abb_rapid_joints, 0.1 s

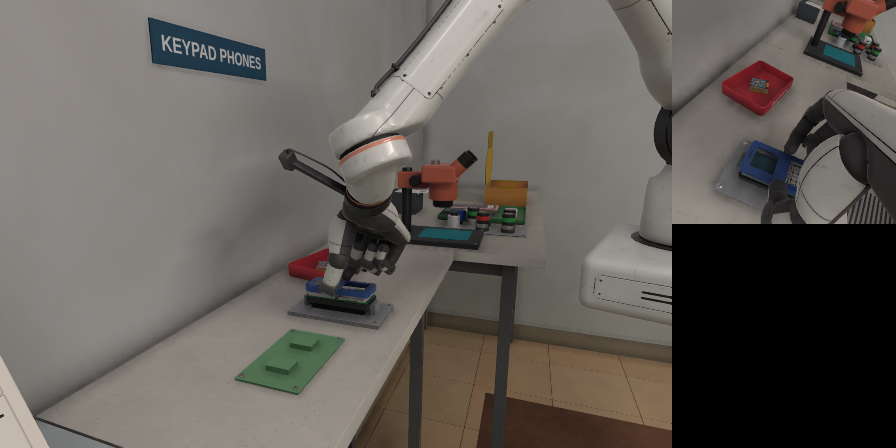R joints -53 35 104 -66 73 142, 514 332 804, 30 9 -95, 29 -96 0, 25, tips 24 34 156, 24 96 157, 9 64 89, -14 60 80, -31 59 72. Torso joints 473. Base. Camera 54 887 1070, 63 -75 -21, -77 -64 -2
MoveAbsJ [-53.3,35.0,103.8,-65.6,73.0,142.0], vmax, fine, tool0;
g_MoveTo 24.6;
Set_thumb [24.3,34.2,155.7];
Set_index [23.8,96.0,157.3];
Set_middle [9.2,64.3,88.6];
Set_ring [-14.0,60.1,79.8];
Set_little [-30.8,59.0,72.4];
Set_torso [473.0];
Set_base [0.0,0.0,0.0];

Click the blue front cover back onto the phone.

MoveAbsJ [-53.3,34.8,104.3,-65.9,72.5,142.0], vmax, fine, tool0;
g_MoveTo 9.3;
Set_thumb [25.5,51.8,148.9];
Set_index [26.9,79.9,150.0];
Set_middle [9.2,64.3,88.5];
Set_ring [-14.4,59.7,80.1];
Set_little [-30.2,59.0,72.4];
Set_base [-0.1,0.0,0.0];
